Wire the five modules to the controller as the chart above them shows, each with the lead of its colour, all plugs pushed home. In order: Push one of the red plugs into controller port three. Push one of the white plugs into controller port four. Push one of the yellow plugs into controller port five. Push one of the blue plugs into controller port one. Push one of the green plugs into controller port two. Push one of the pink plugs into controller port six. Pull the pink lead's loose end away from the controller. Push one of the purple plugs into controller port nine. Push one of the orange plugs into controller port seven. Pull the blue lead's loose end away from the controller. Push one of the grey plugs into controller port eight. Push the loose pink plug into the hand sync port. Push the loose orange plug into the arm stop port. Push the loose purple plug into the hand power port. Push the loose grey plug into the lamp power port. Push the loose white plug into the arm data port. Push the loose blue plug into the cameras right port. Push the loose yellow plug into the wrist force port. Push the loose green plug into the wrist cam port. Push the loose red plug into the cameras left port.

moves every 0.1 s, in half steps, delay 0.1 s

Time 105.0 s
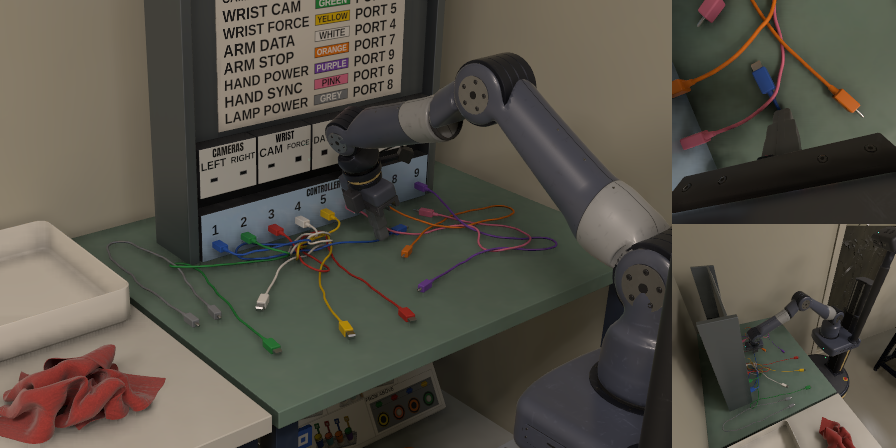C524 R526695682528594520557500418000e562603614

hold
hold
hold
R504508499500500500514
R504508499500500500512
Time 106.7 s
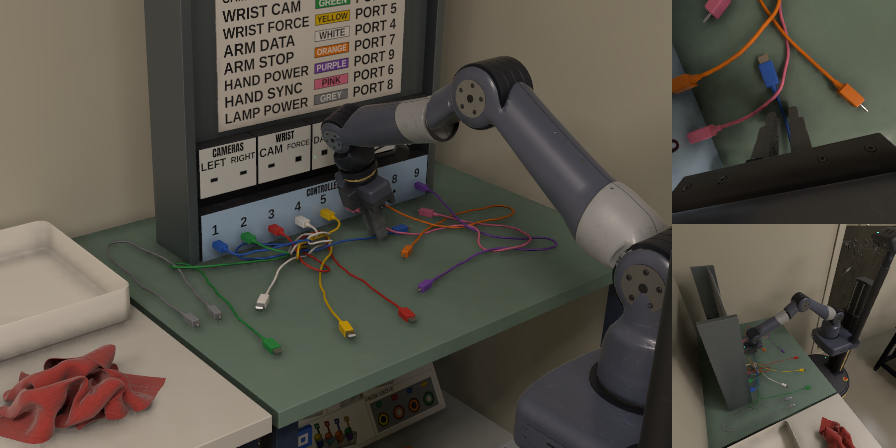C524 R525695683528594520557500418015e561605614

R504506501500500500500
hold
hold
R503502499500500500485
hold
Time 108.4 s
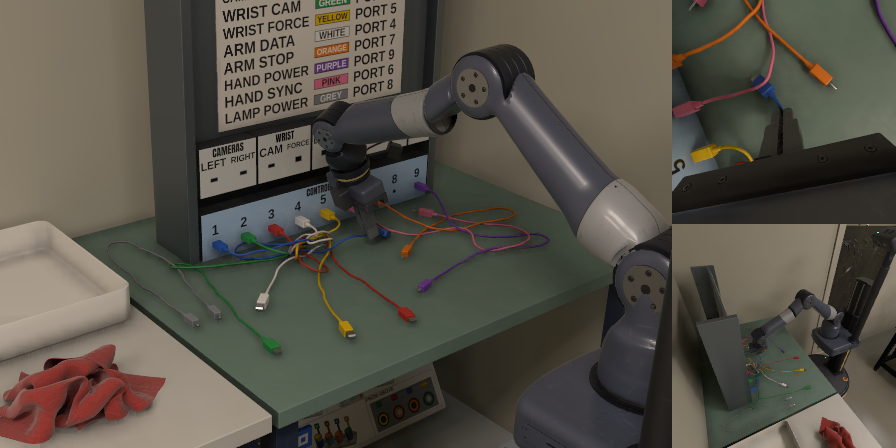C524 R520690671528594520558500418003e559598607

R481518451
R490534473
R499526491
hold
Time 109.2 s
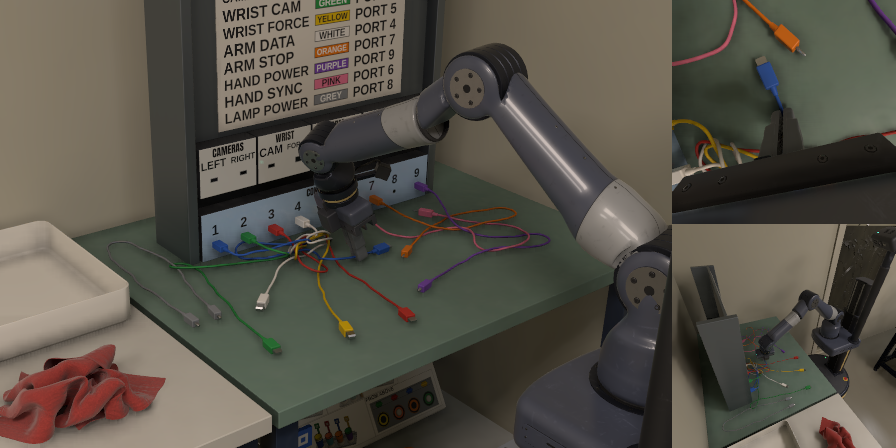C524 R516695660528594520557500418003e556597603

R503498499
hold
hold
hold
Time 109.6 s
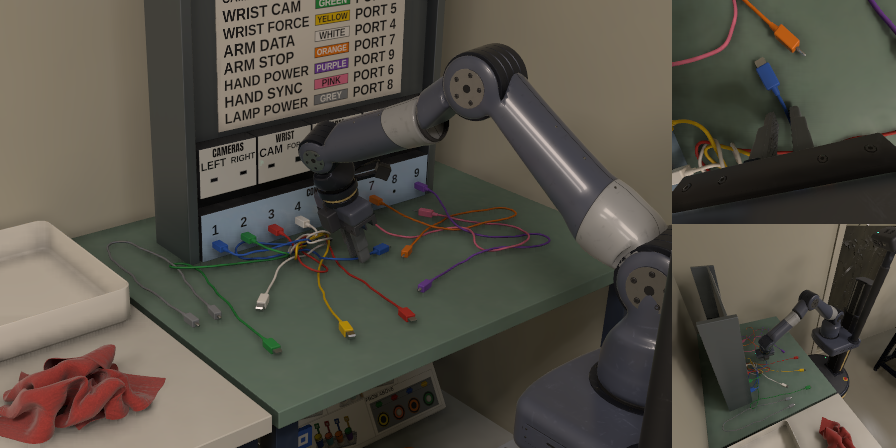C524 R516695660528594520557500418018e556597603

hold
hold
hold
hold
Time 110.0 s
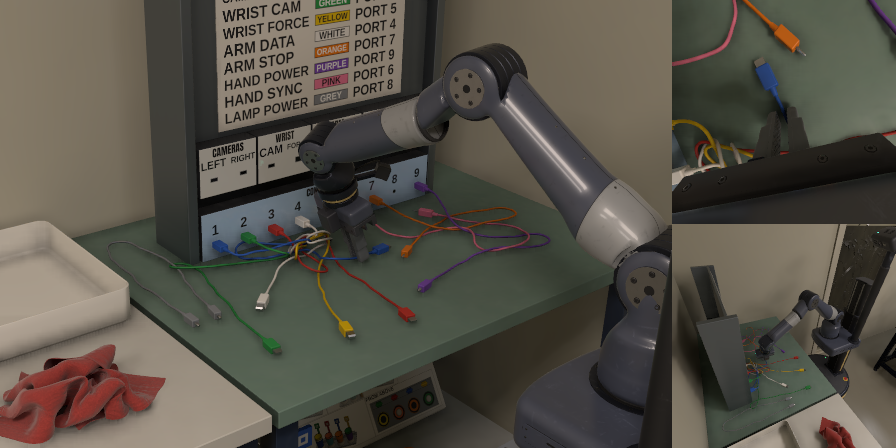C524 R516695660528594520557500418012e556598603

R492468493
R479440482500496500511
R459444460500478500500
R442466442500458500500
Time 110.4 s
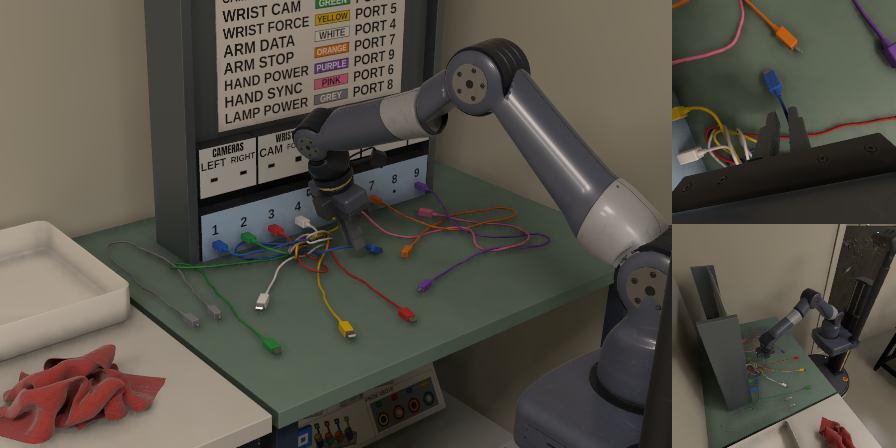C524 R512687658528594521560500420018e557595601

R434476428500448500500
R433480426500446500500
R431484425500446500500
R429486425499444502500
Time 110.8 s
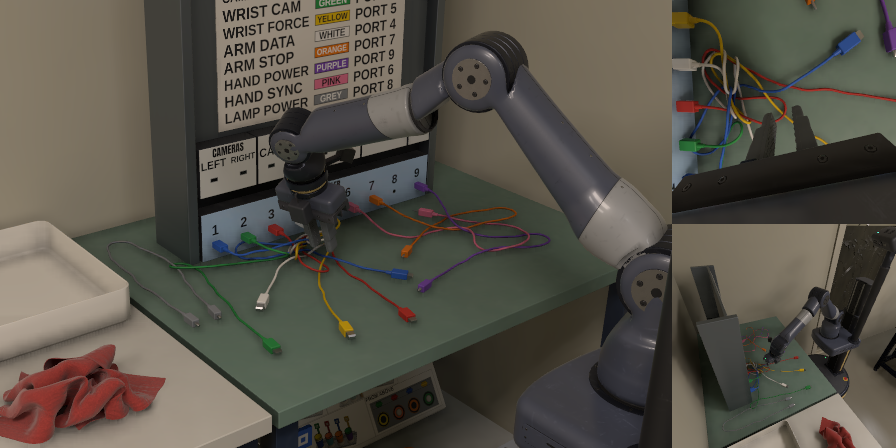C524 R498682642518594530586500448023e554590590

R429488425499444502500
R431490423500444500500
R431494423500444500500
R429496423500446500500
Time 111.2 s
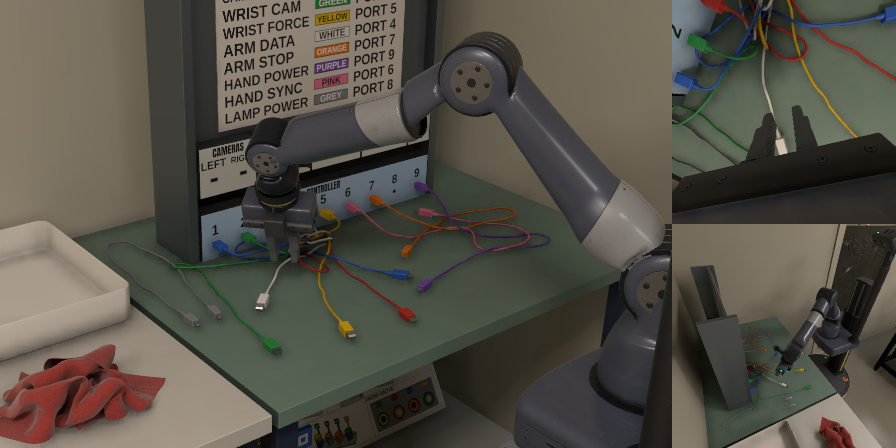C524 R482681626504594535599500488023e551588580

R431498423497446501500
R429502423497444501500
R434504428499446502500
R438512436500448500500
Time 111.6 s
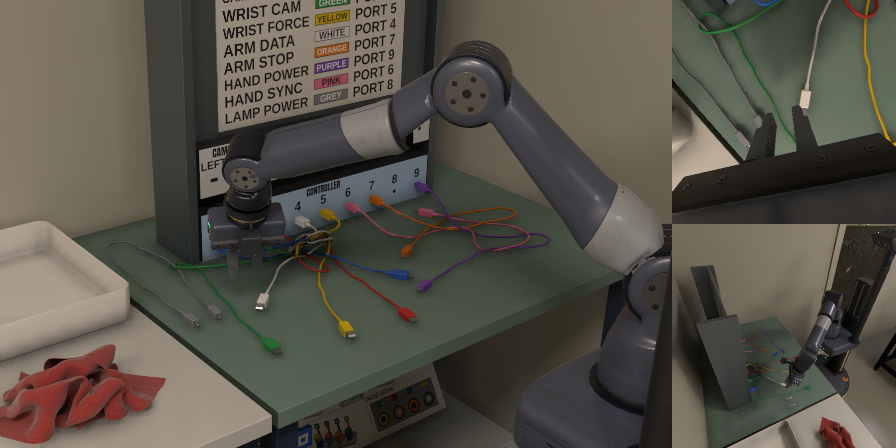C524 R466681609490594533596500529023e547590573

R461522465500462500500
R484526497499478502500
R498518506499490502500
hold
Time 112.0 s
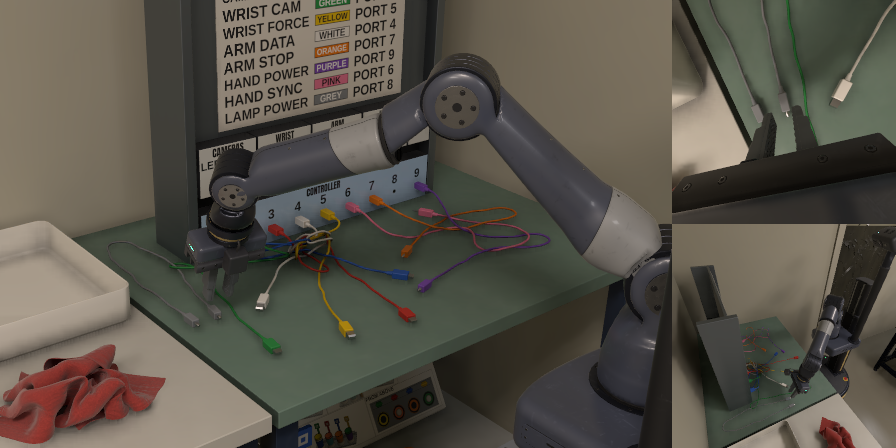C524 R459686603483594529585500552023e544593570

hold
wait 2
R501510504500502500497
R499522510500506500500
R499526510
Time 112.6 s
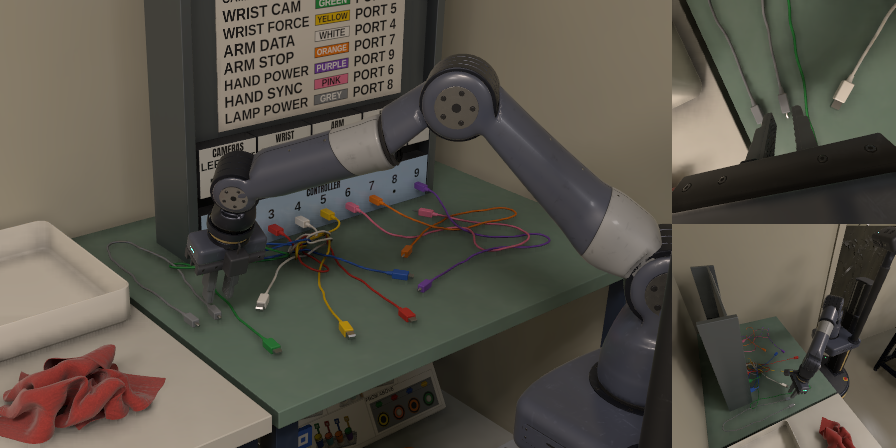C524 R459687604482594529586500552021e543594571

R499524508
R497520508
R498520506
R499516504
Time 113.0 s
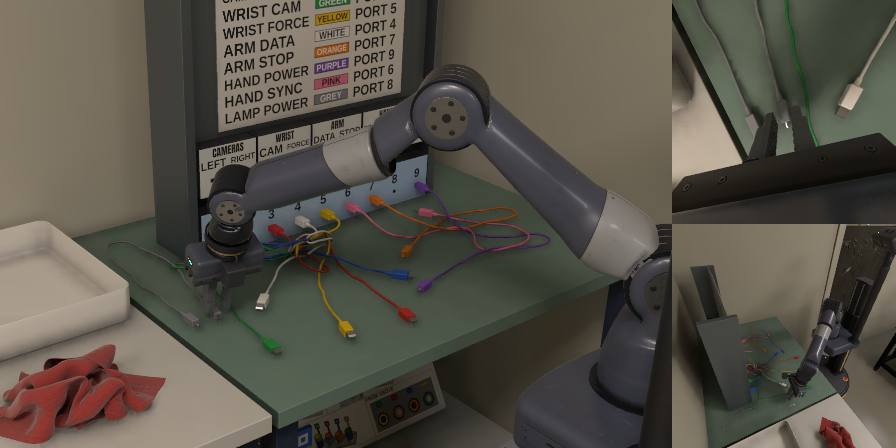C524 R458693606483594530587500550020e541598572

R501510504
hold
hold
R503498499500500500480
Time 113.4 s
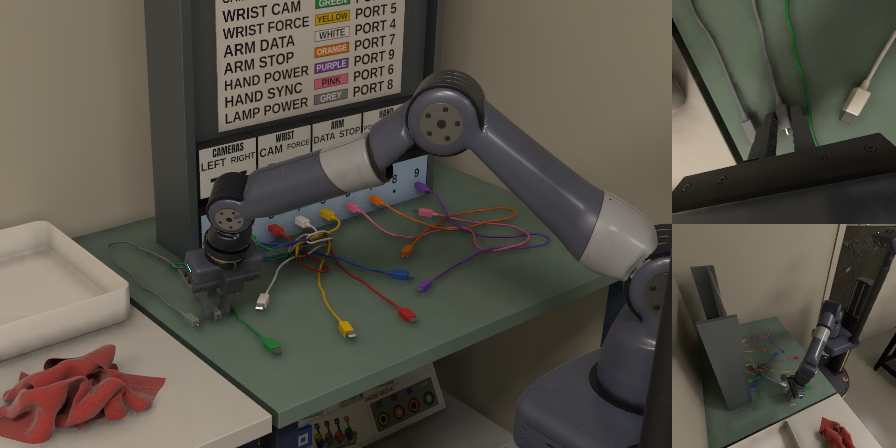C524 R457695607483594530587500550020e540600573

hold
hold
hold
hold
hold
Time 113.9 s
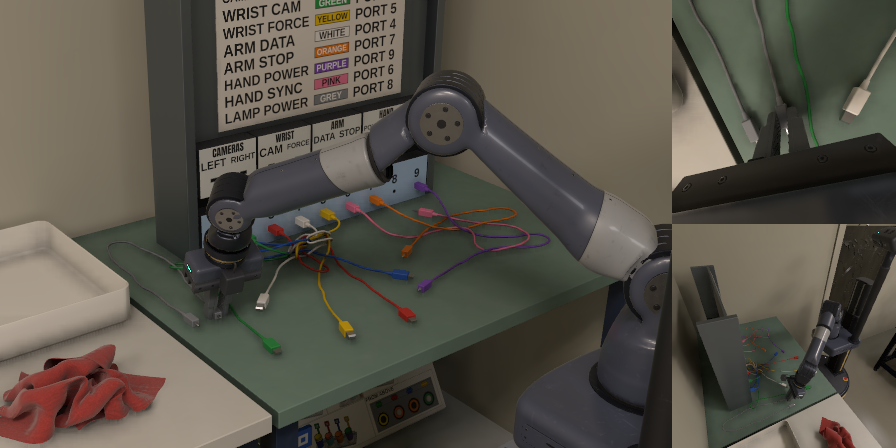C524 R457695607483594530587500550012e540600573

R505488493500510500500
R509480486500524500500
R512482477500538500500
R519494470500548500500
R520498467500552500500
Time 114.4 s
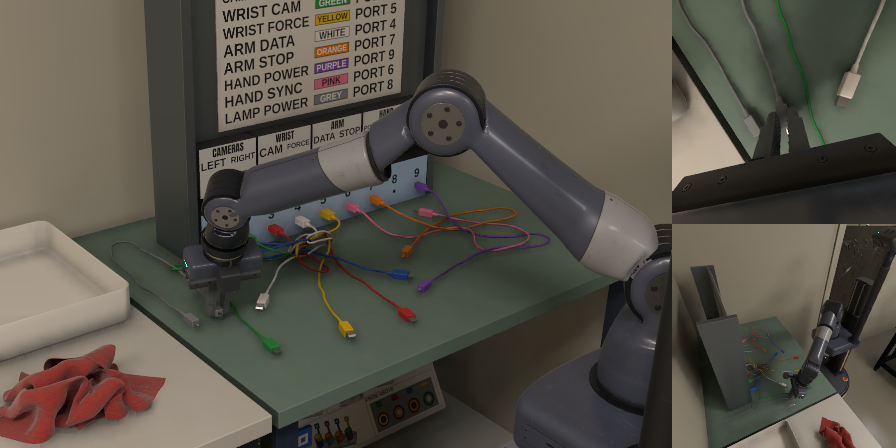C524 R459693604488594532594500535012e540599570

R519498469500552500500
R518498466500552500500
R518498466502552501500
R517508470500544500500
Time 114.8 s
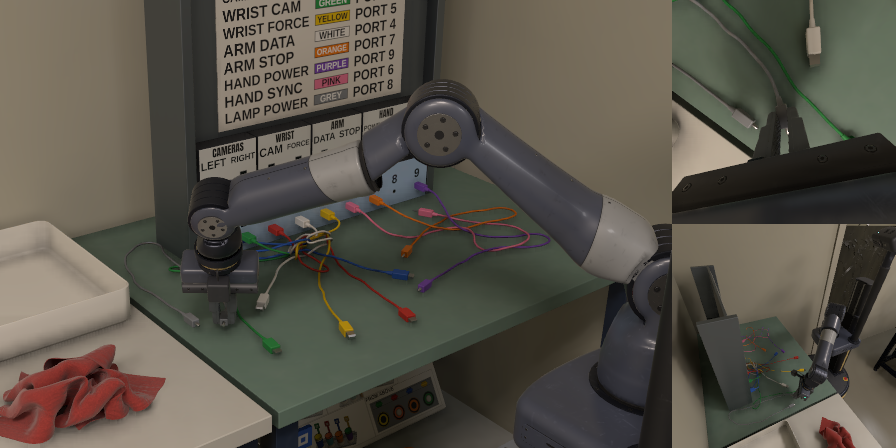C524 R462693597502594534600499496012e537602566

R514516477499534502500
R508512488499520502500
R503502497500506500500
hold
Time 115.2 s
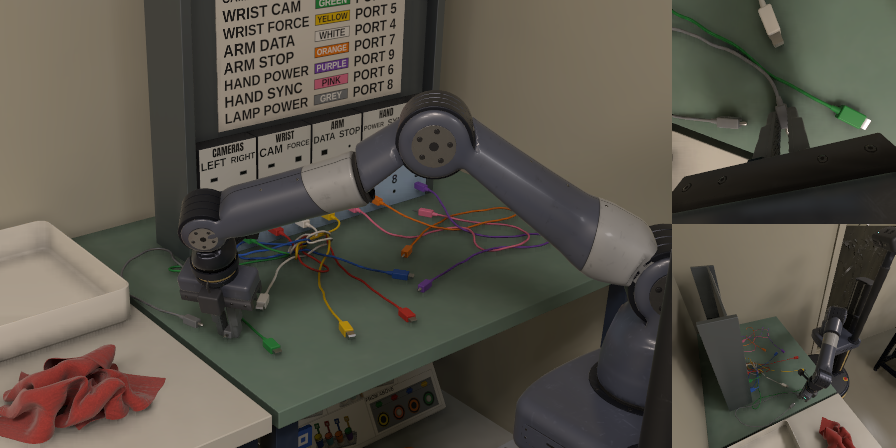C524 R465695592510594533596500471012e536604564

hold
R504498499500500500514
R504498499500500500508
hold
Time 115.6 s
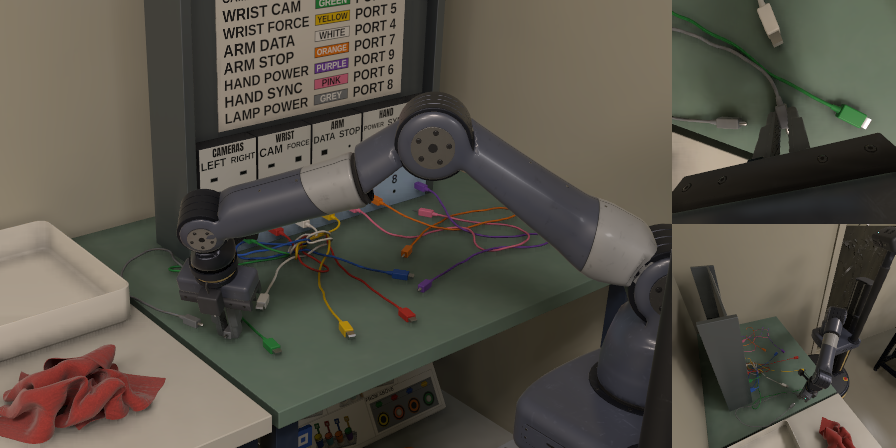C524 R465695592510594533596500471016e535605564

hold
hold
hold
R497468490500496500500
R493440483500490500500
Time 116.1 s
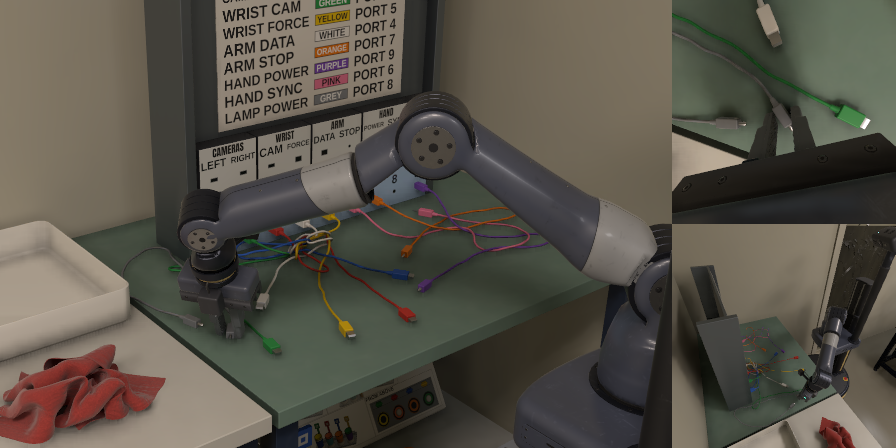C524 R465695592510594533596500471020e535605564

R495448490502470501500
R498474506502448501504
R498486512502438501500
R497490514502438501500
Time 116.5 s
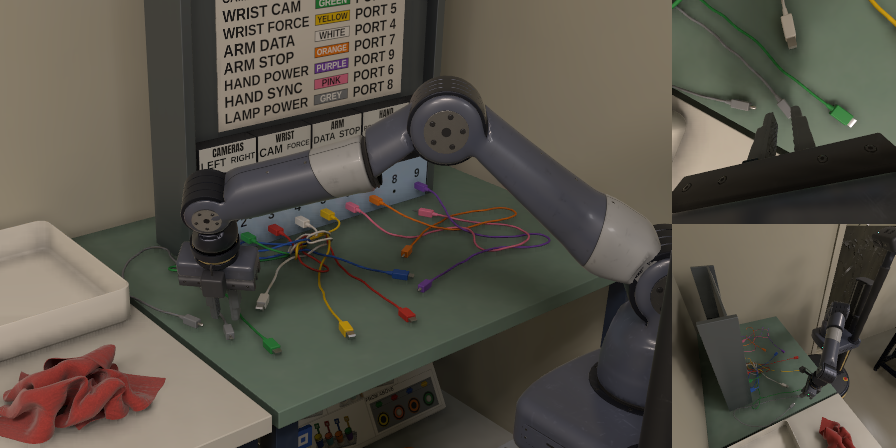C524 R464686590503594535600500493023e540598562

R496494511502436501500
R498494512502436501500
R498494512502436501500
R498494512502438501500
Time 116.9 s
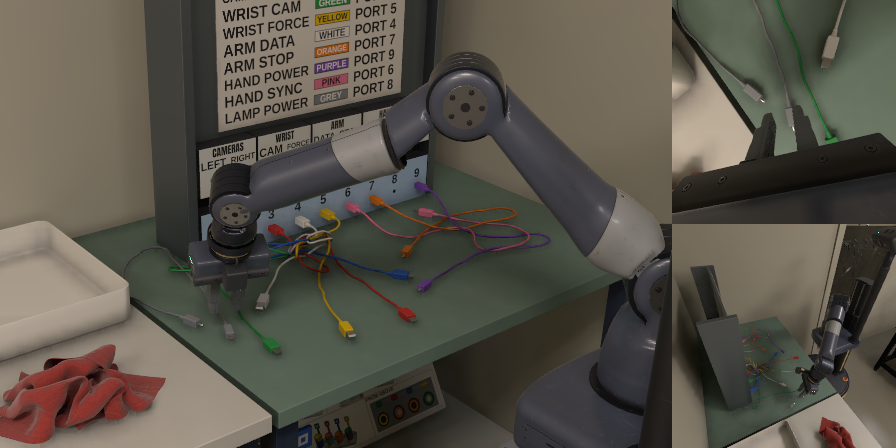C524 R463685593485593534592500540024e545590564

R497494509502436501500
R499492508501436503500
R499492508501436503500
R499494508501436503500
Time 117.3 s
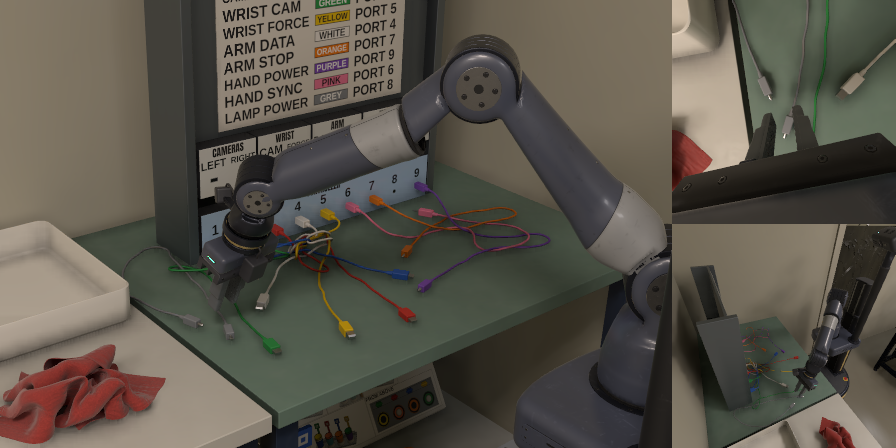C524 R462684595471592524563500577024e550586568

R500494506501438503500
R502494507501438503500
R502494507501438503500
R504494508501436503500
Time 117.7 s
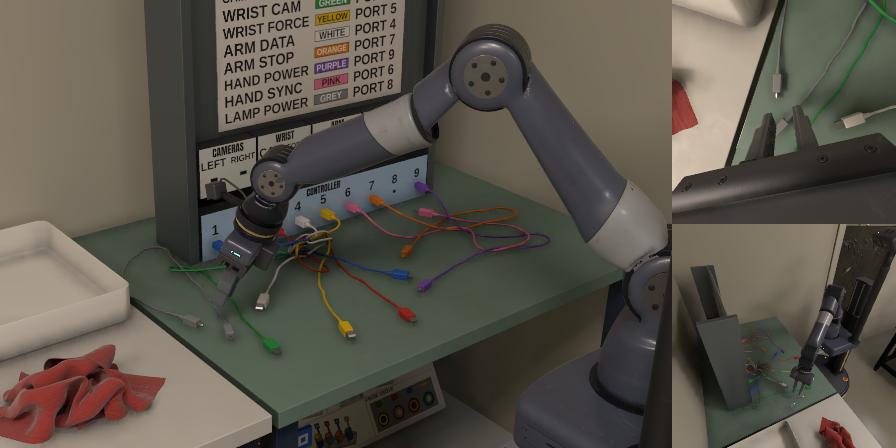C524 R461683597461592509522500598024e553584572

R504496508499434502500
R504496508499436502500
R504494506499436502500
R506494506499436502500
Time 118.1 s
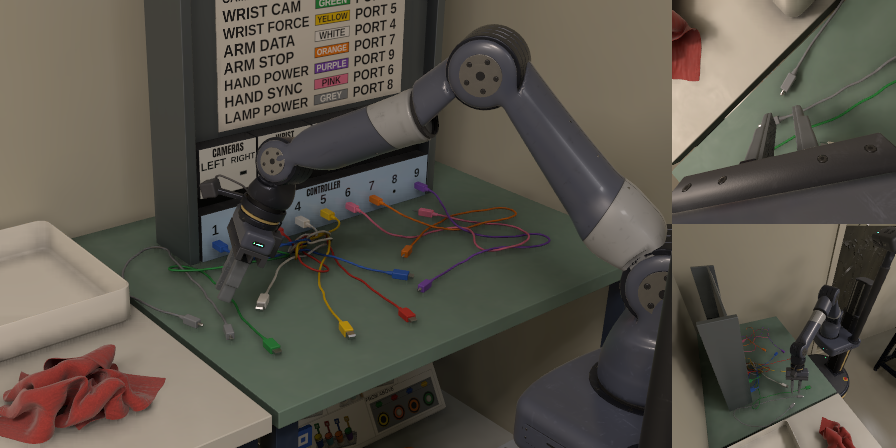C524 R461682598460591489474500597024e553586579

R506496506499436502500
R508498503497436503500
R509500499497438503500
R509502499497438501500
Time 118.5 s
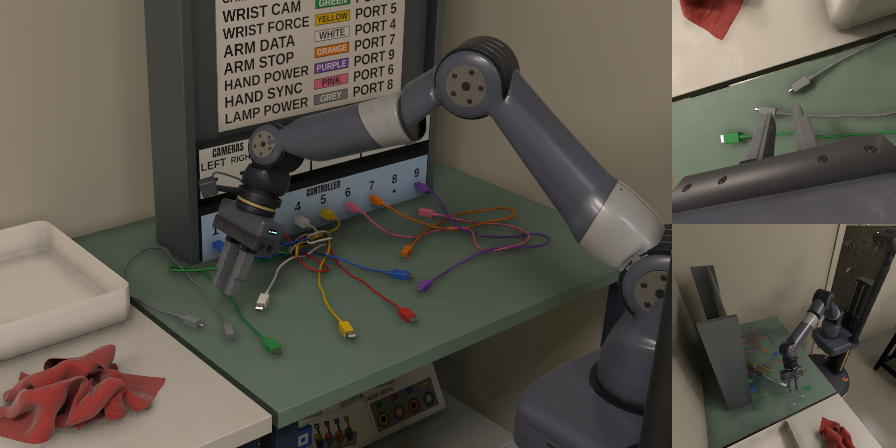C524 R462682599468590470432500573024e550592585

R508506496497438501500
R509508493497438501500
R510510491497438501500
R508510490497440501500
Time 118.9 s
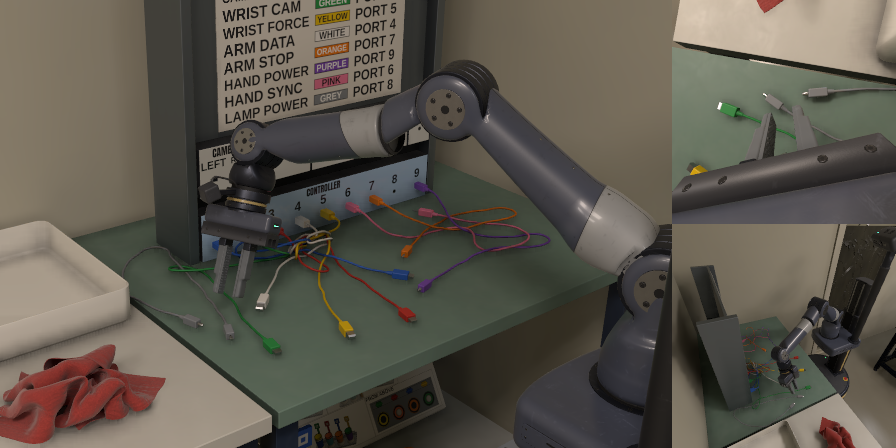C524 R463683598484589457406500534024e544602589

R507510492498454499500
R506508494500474500500
R506504496500488500500
hold
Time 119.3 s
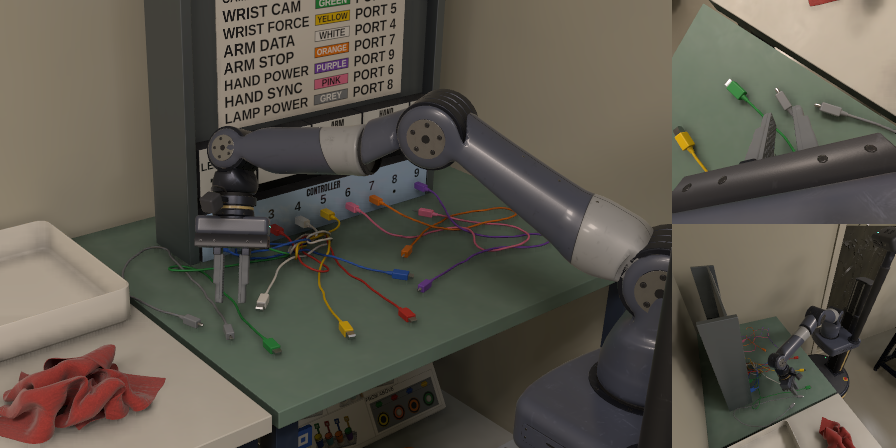C524 R465685597500588453400500501024e539612590

hold
hold
R496510488506476502500
R490522475510456501500
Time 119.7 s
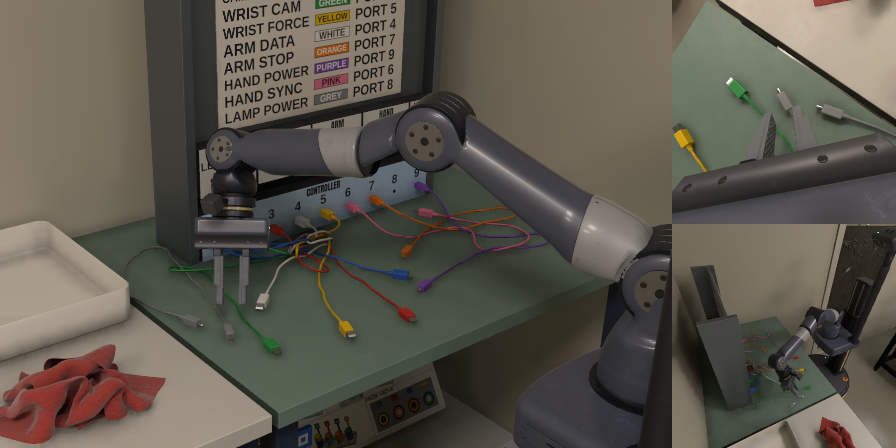C524 R465686596502589454400500497024e539612590

R494526475506468500500
R503524484502488501500
R506522489
R504522489
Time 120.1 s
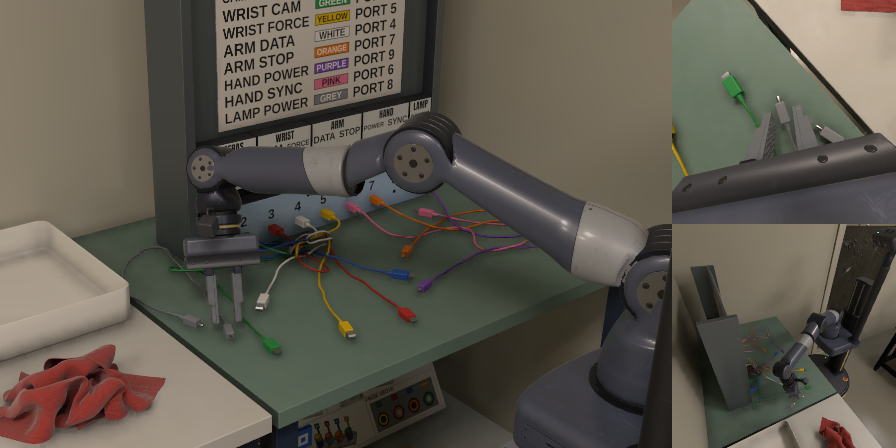C524 R464692592510590459403500477024e535619587

R504520489
R505514491500500500476
R504506495
R503504497500500500500
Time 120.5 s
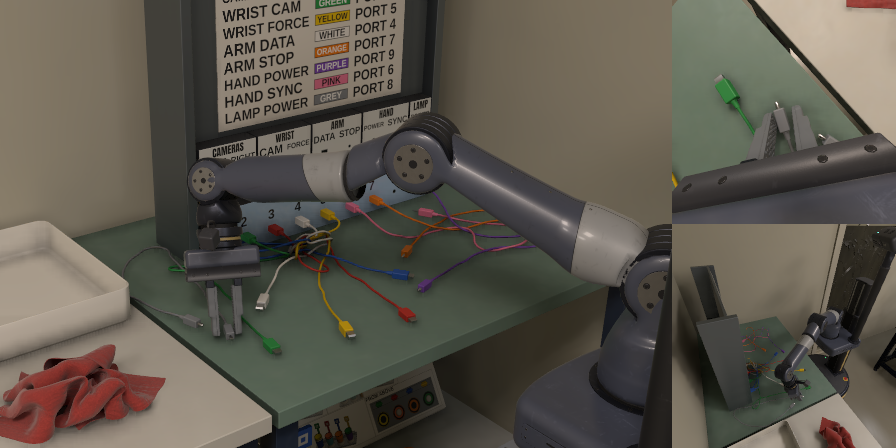C524 R464695590509591459403500477018e534619586

hold
hold
R504498499
R504490501
R503474503
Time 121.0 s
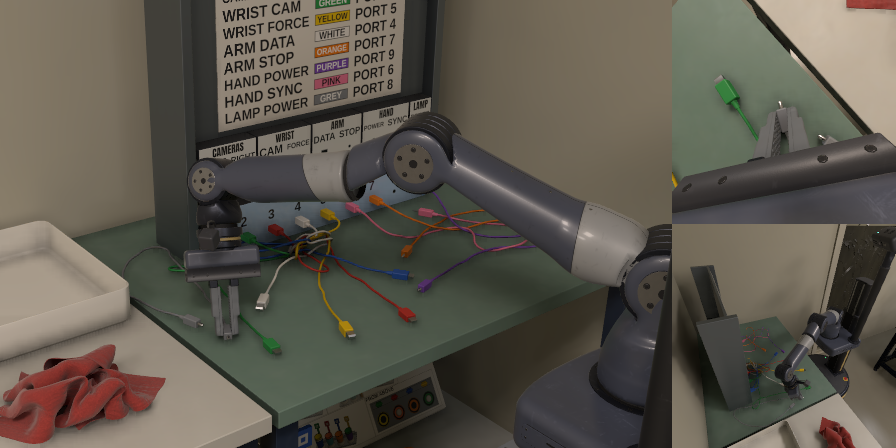C524 R464695590510591459403500477012e534618586

R500458506
R500456506
R502464507
R503478503
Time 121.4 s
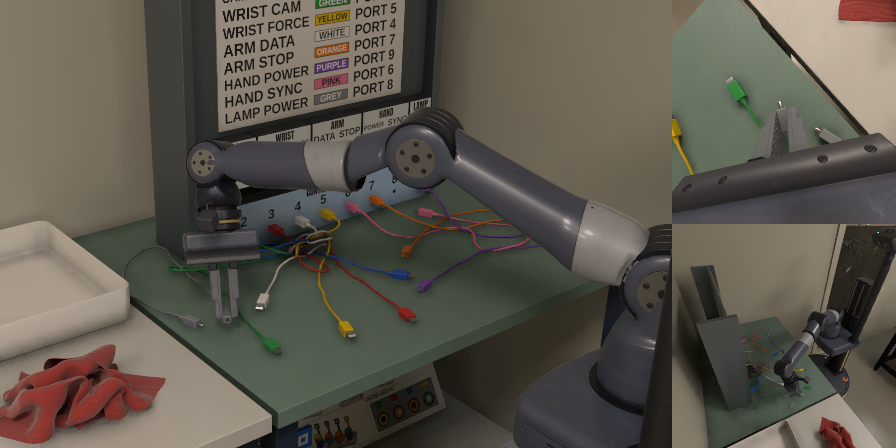C524 R463688591510591459403500477012e535617586

R502492501
hold
hold
R503516497
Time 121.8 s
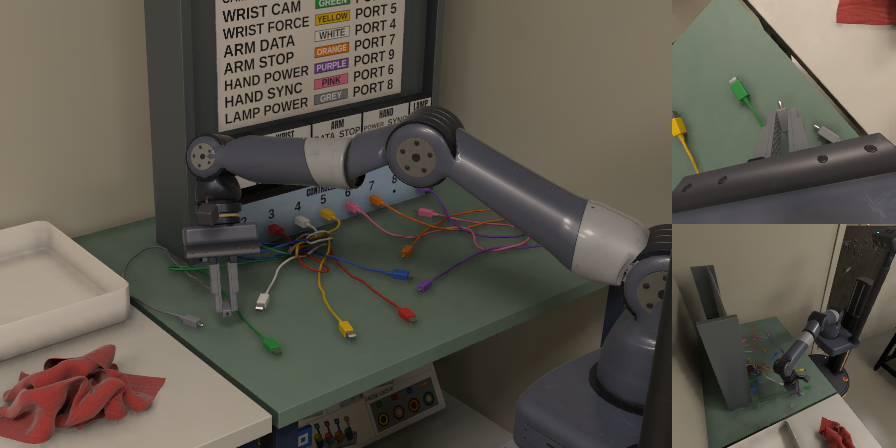C524 R463686591510590459403500477012e535616586

R505536493
R505540493
R504532495
R504522495
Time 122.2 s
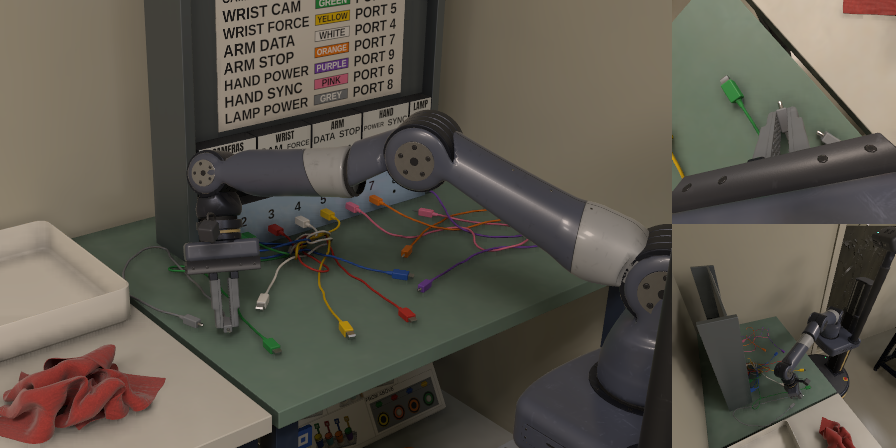C524 R464693590510590458403500477012e535618586

R503512497
R503502499
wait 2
R503502499500500500515
R503502499500500500505
